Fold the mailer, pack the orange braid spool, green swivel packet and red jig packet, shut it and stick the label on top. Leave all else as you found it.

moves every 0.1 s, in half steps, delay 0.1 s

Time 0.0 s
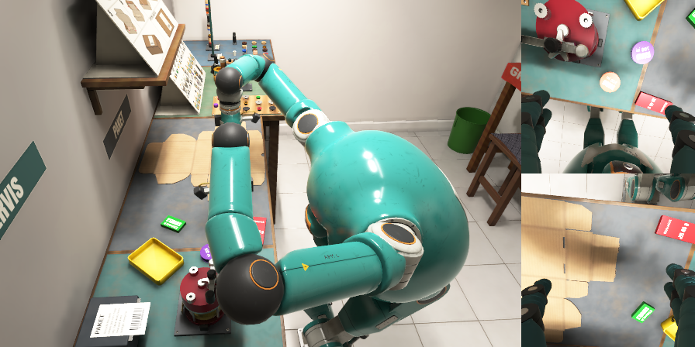C539 R480663475500600499519499402126t500425646i512574647m488574647e502626544 L486658397499600500481499598126t500575645i512426647m488426647e497611322

hold
B499499500
B498497499
B496494499
B494490498
B492487497
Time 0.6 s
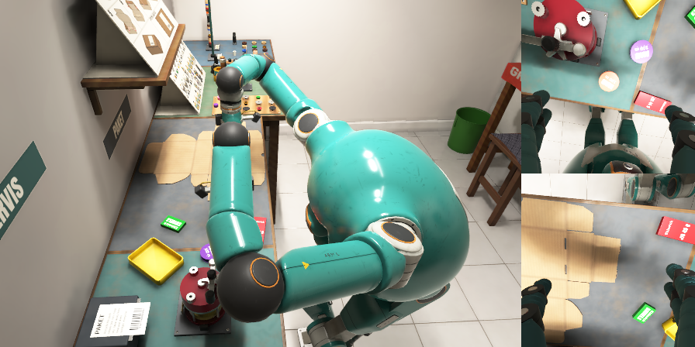C539 R481663476500600499519499402126t500425646i512574647m488574647e503626546 L487658398499600500481499598126t500575645i512426647m488426647e497611324

B490484496
B488481496
B486478496
B485475495
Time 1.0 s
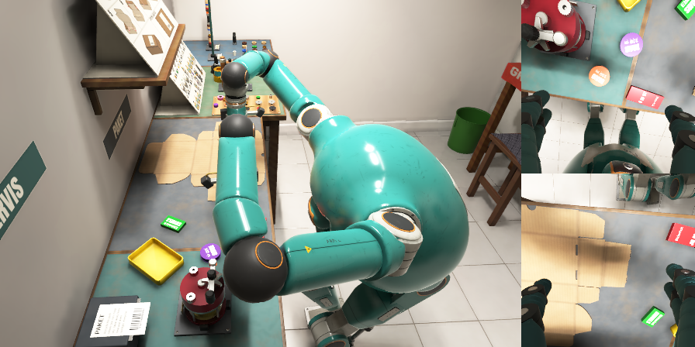C539 R485663485500600499518499402126t500425646i512574647m488574647e507626554 L489658406499600500482499598126t500575645i512426647m488426647e499611332

B483473494
B482471494
B480469493
B479467493
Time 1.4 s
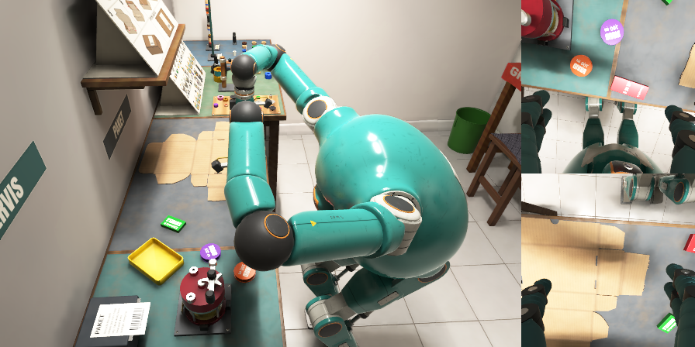C539 R491663499500600499516499401126t500425646i512574647m488574647e514626568 L494658420499600500484499599126t500575645i512426647m488426647e503611346

B478466493
B477464492
B476463492
B476462492
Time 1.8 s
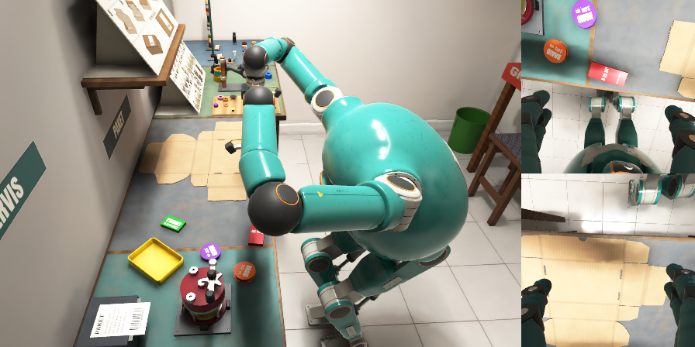C539 R499663517500600499514499401126t500425646i512574647m488574647e524626585 L501658438499600500486499599126t500575645i512426647m488426647e508611364

B476461492
B475461491
B475461491
B475461492
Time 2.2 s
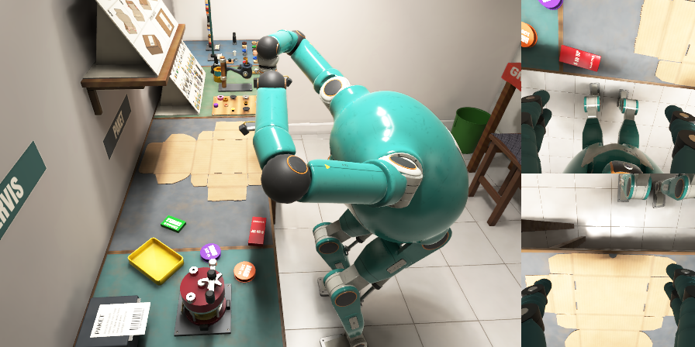C539 R509663538500600499512499401126t500425646i512574647m488574647e536626605 L508658459499600500489500599126t500575645i512426647m488426647e514611384

B476461492
B476462492
B476463492
B477464492
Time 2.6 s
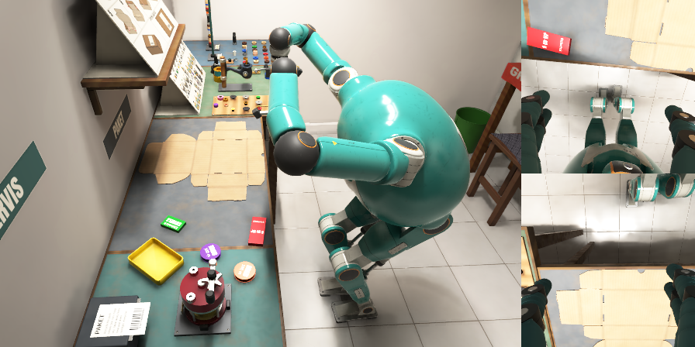C539 R519663558500600499509499400126t500425646i512574647m488574647e548626624 L517658479499600500491500600126t500575645i512426647m488426647e520611404

B478466493
B480467493
B481469493
B482471494
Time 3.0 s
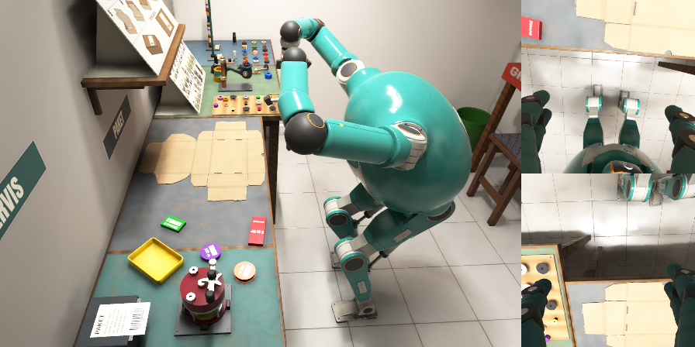C539 R529663576500600499507499400126t500425646i512574647m488574647e559626641 L525658497499600500494500600126t500575645i512426647m488426647e526611422

B483474495
B485477495
B487479495
B489482496
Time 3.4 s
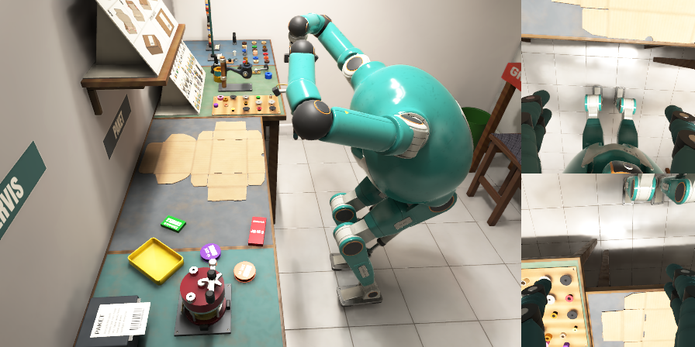C539 R537663589500600499505499400126t500425646i512574647m488574647e568626654 L531658511499600500495500600126t500575645i512426647m488426647e531611435

B490485497
B492488497
B494491498
B497494499
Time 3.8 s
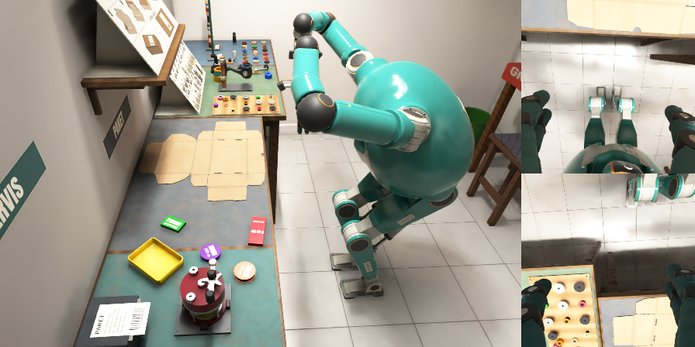C539 R542663597500600499504499400126t500425646i512574647m488574647e574626662 L535658519499600500496500600126t500575645i512426647m488426647e535611443

hold
hold
hold
hold
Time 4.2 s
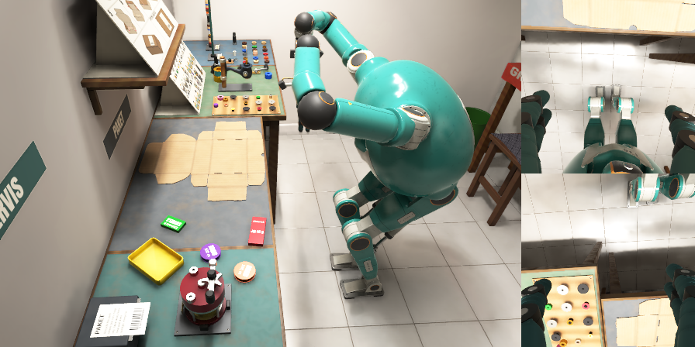C539 R542663599500600499504499400126t500425646i512574647m488574647e574626664 L536658520499600500497500600126t500575645i512426647m488426647e535611445

hold
hold
hold
R500498500 L500498500
R500488500e497496499 L500488500e495504502
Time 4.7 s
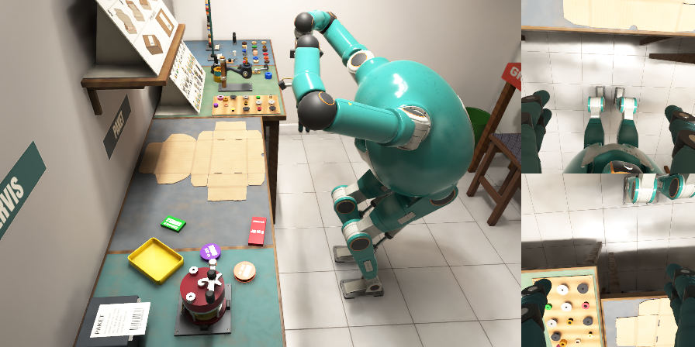C539 R542663599500600499504499400126t500425646i512574647m488574647e574626664 L536658520499600500497500600126t500575645i512426647m488426647e535611445

R500474500e493488499 L500474500e492500506
R500462500501500502500e493478499 L500462500501500502500e494486507
R500452500e493472499 L500450500e499474507
R502442499e489470496 L502442499498500501500e501470508
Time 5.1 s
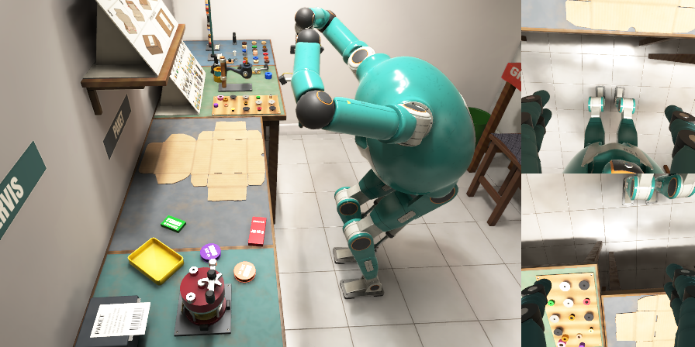C539 R542658599499600499504499400126t500425646i512574647m488574647e573623663 L536652520498600501496499600126t500575645i512426647m488426647e534610446

R502454499500500500500e494474496 L502454499498500501500e501470506
R500462500e499472498 L500462500e503468503
R500464500e502470499 L500464500e504468500
R500464500e502470499 L500464500e504468500
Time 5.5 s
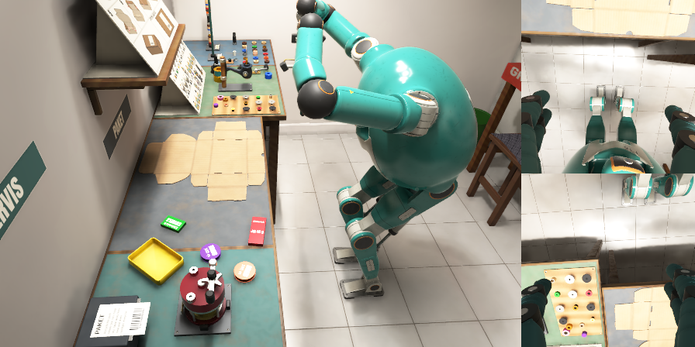C539 R543647599499600499504499400126t500425646i512574647m488574647e572617663 L536641520498600500497500600126t500575645i512426647m488426647e535603447

R500458500e502466499 L500458500501500502500e507464501
R500460500501500502500e504464498 L500460500e509462500
R502466499e504468500 L502466499e509468500
R503470501e506472499 L502470499e511472500
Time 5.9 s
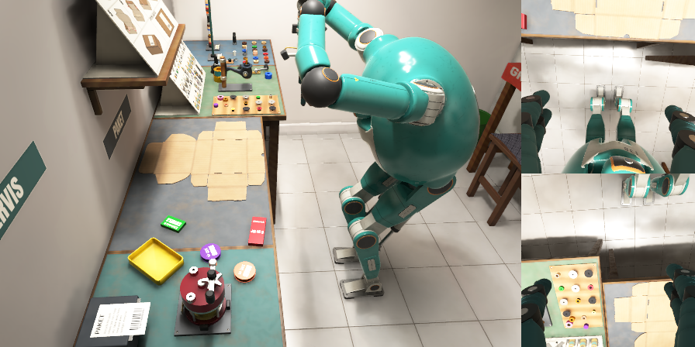C539 R543639599498600500504500400126t500425646i512574647m488574647e572609662 L536633520497600501496499600126t500575645i512426647m488426647e537595447

R501464502e505470498 L501464502e514466502
R498460501e507464497 L501460502e516460502
R497468499499500498500e507468497 L500468500499500498500e518466501
R497482499e509476496 L497484499e519476498
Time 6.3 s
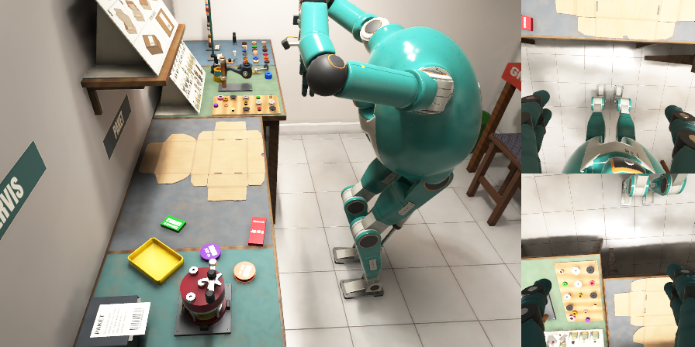C539 R543630599498600500504500400126t500425646i512574647m488574647e573602662 L536625520497600501496499600126t500575645i512426647m488426647e540588448

R498496501499500498500 L496496500501500497500e513490499
R500506500 L496506500e502506499
R500506500 L497508499
L500494500
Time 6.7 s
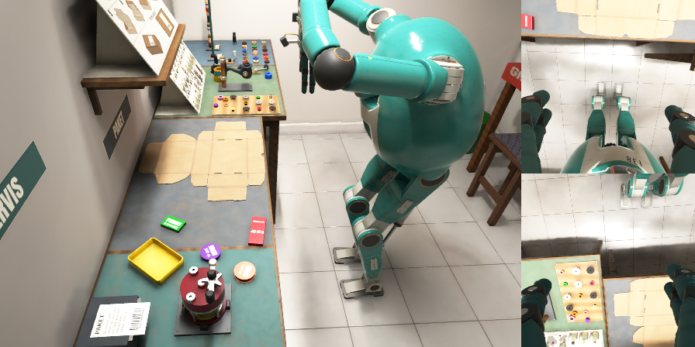C539 R542630599500600499504499400126t500425646i512574647m488574647e575599661 L536624520500600500496500600126t500575645i512426647m488426647e542586447

hold
hold
Rt500497499i500503499m500503499
Rt500489493i500511494m500511494
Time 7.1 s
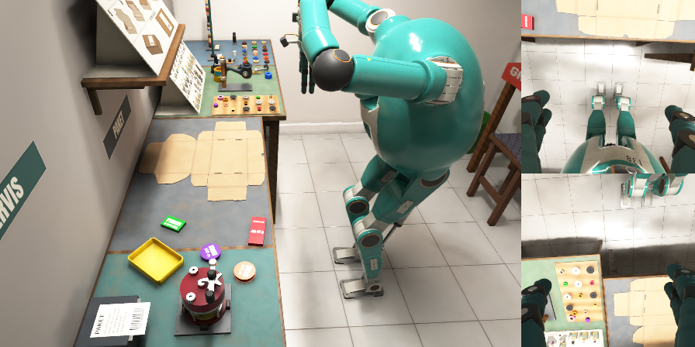C539 R542629599500600499504499400126t500425646i512574647m488574647e575599661 L536623520499600501497499600126t500575645i512426647m488426647e542586447

Rt500480487i500521488m500521488
Rt500477482i500525484m500525484
Rt500482485i500520486m500520486
hold
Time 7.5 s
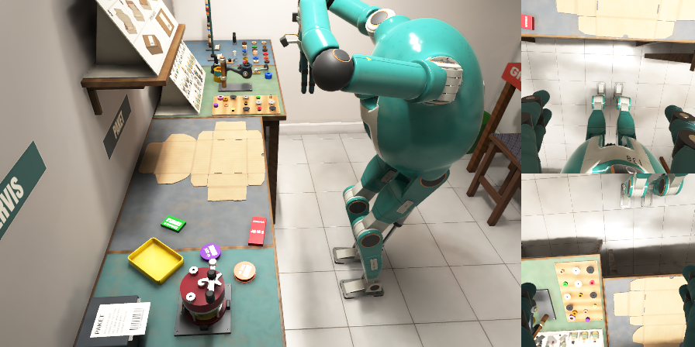C539 R542629599500600499504499400126t500405632i512595635m488595635e575599661 L536623520499600501497499600126t500575645i512426647m488426647e542586447

Rt500496496
hold
hold
Lt500503499i500497499m500497499
Lt500511494i500489495m500489495
